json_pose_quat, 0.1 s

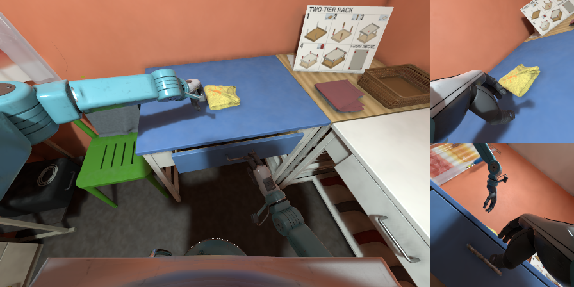R 445 -128 751, 79 31 -53, 49 19 85, 41, tips 15 19 124, 21 74 125, 4 74 125. L 649 61 878, 16 -20 -97, -98 12 -19, 40, tips 15 -20 125, 21 -74 125, 4 -74 125. Base. Head 0 55. Camera 165 0 1289, 57 0 -82, 0 -100 0
{"right": {"position": [0.445, -0.128, 0.751], "rotation": [0.275, 0.495, 0.721, 0.400], "gripper": 0.041, "thumb": [0.015, 0.019, 0.124], "index": [0.021, 0.074, 0.125], "middle": [0.004, 0.074, 0.125]}, "left": {"position": [0.649, 0.061, 0.878], "rotation": [0.006, 0.651, -0.748, 0.130], "gripper": 0.040, "thumb": [0.015, -0.020, 0.125], "index": [0.021, -0.074, 0.125], "middle": [0.004, -0.074, 0.125]}, "base": [0.000, 0.000, 0.000], "head": [-0.001, 0.960]}

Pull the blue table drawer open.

{"right": {"position": [0.445, -0.128, 0.752]}, "left": {"middle": [0.004, -0.075, 0.125]}}
